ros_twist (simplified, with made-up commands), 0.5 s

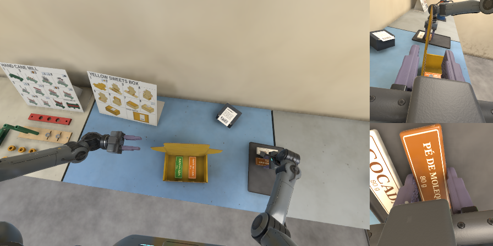R 367 -480 17, 0 0 -100, -100 7 0, 44. L 348 234 289, 6 -100 0, -100 -6 0, 36. Base. Camera 216 6 944, 36 4 -93, 10 -99 0

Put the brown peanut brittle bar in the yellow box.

right_twist: {linear: {x: -0.017, y: 0.055, z: 0.127}, angular: {x: 0.00, y: 0.01, z: 0.30}}
right_gripper: {position: 0.034}
left_twist: {linear: {x: 0.000, y: 0.000, z: 0.000}, angular: {x: 0.00, y: 0.00, z: 0.00}}
left_gripper: {position: 0.036}
cmd_vel: {linear: {x: 0.000, y: 0.000}, angular: {z: 0.000}}
